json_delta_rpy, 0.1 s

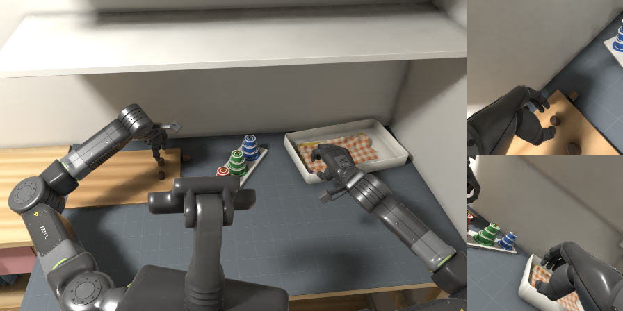R 626 -197 107, 54 30 -79, 69 38 61, 30, tips 15 24 124, 21 69 125, 4 69 125, -13 70 122, -28 72 109. L 647 287 61, 0 -1 -100, -99 -12 0, 36, tips 15 -21 125, 23 -72 126, 6 -72 125, -10 -41 66, -21 -39 60. Base. Camera -198 -105 855, 73 14 -67, 19 -98 1

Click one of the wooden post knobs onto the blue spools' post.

{"right": {"grip": 0.31}, "left": {"position": {"x": 0.0, "y": -0.2, "z": -1.6}}}
